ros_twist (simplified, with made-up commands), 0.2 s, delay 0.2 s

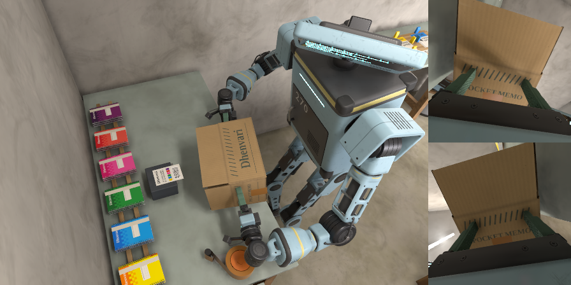R 353 -127 162, 28 96 -1, -17 3 -99, 100. L 412 169 164, -12 -99 -2, 18 -4 98, 100. Base. Camera 708 652 1211, -22 -57 -79, -95 32 3

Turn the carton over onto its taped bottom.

right_twist: {linear: {x: 0.024, y: 0.003, z: -0.007}, angular: {x: -0.19, y: -0.90, z: 0.34}}
right_gripper: {position: 0.100}
left_twist: {linear: {x: -0.007, y: 0.007, z: -0.009}, angular: {x: -0.12, y: -0.92, z: -0.13}}
left_gripper: {position: 0.100}
cmd_vel: {linear: {x: 0.000, y: 0.000}, angular: {z: 0.00}}
